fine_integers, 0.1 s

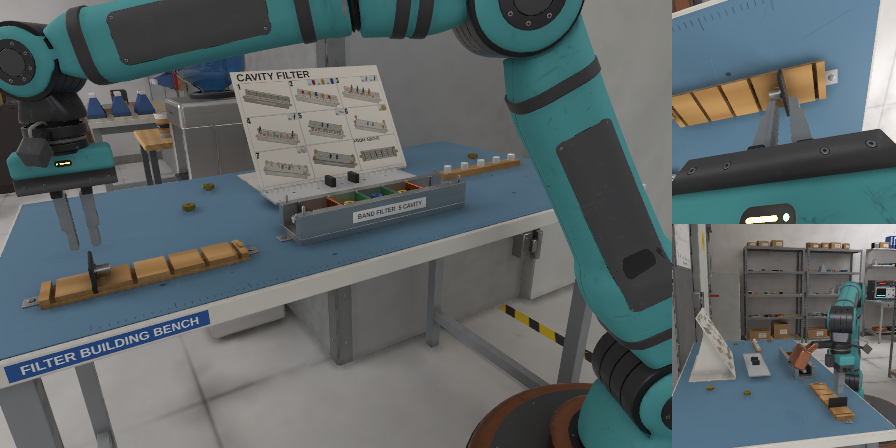R 185 816 76, 0 0 -100, -34 94 0, 15. Camera -412 554 295, 93 -13 -36, -15 -99 -4
18469,81609,7649,5451,-30917,67,1485

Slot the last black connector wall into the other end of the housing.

18527,81610,6194,5452,-30915,67,1485
